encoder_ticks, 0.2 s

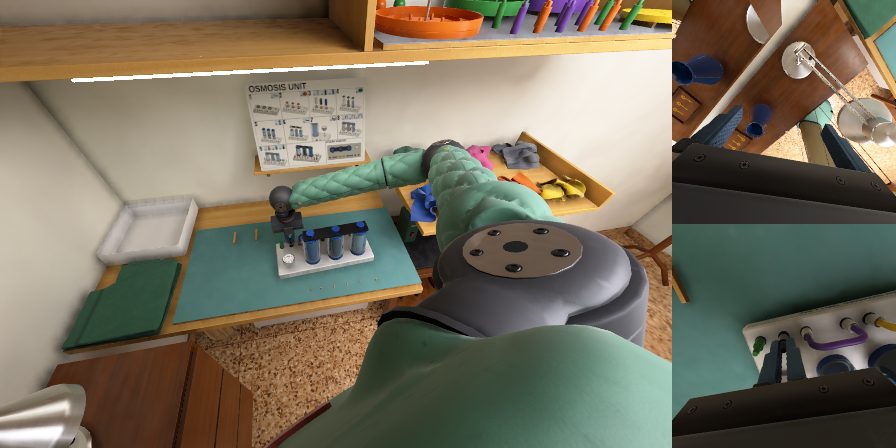R joints 58 57 -85 101 -112 72 76, 704 -357 82, 1 0 -100, -49 -87 0, 8. L joints 26 105 -21 134 104 -84 37, 470 496 513, 0 0 -100, 0 -100 0, 110. Torso joints 920. Base. Head -43 46. Camera 118 -53 840, 50 -47 -72, -68 -73 0
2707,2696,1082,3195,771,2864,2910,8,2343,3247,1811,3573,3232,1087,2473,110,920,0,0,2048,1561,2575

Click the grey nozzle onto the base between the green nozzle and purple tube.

2699,2691,1080,3185,766,2853,2908,0,2340,3244,1816,3572,3232,1084,2475,110,919,0,0,2048,1563,2574
